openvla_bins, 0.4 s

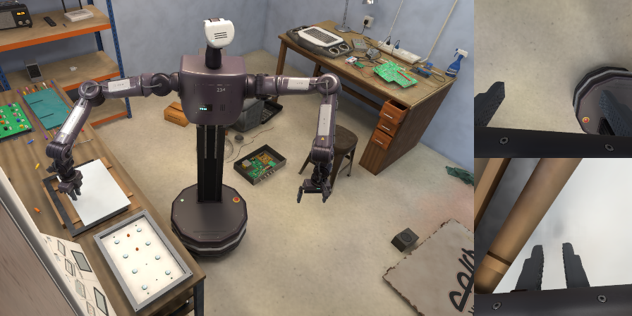R -745 174 1540, -7 72 69, 20 -67 72, 22. L 344 193 1532, -7 72 69, -100 0 -10, 110. Base. Camera 2069, 7 -72 -69

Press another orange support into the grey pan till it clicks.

127 128 128 128 128 128 50 127 128 128 128 128 128 255 80 66 78
